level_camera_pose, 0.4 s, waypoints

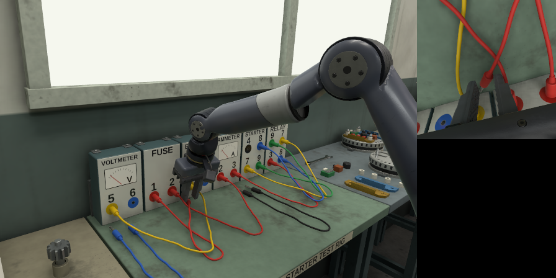R -40 383 770, -19 95 26, -81 0 -59, 24. Base. Camera 423, 1 28 96, 100 -3 0
R490596442481595526419500441024 B500500500

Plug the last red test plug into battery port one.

R490598442481595526419500441024
